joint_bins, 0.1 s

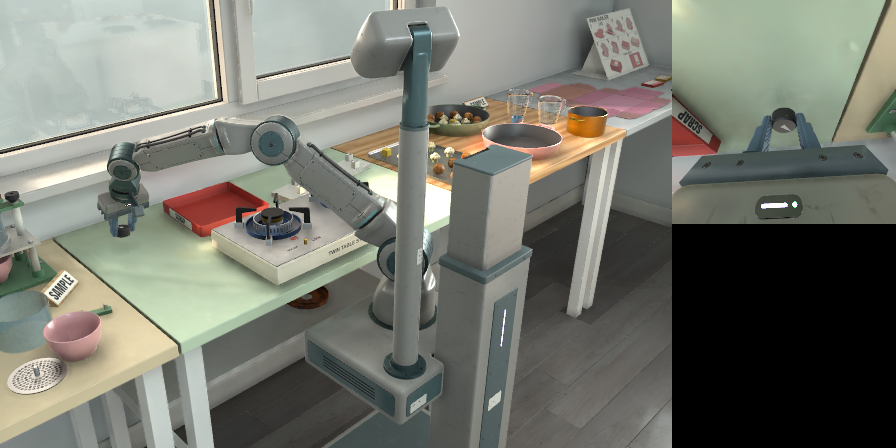R joints -32 45 12 61 -29 59 54, 655 387 55, 41 -3 -91, 6 100 -1, 34. Torso joints 341. Base. Camera -801 1013 795, 66 -61 -44, -69 -73 -1

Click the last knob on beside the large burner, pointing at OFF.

128 114 126 147 129 124 136 54 128 128 128 128
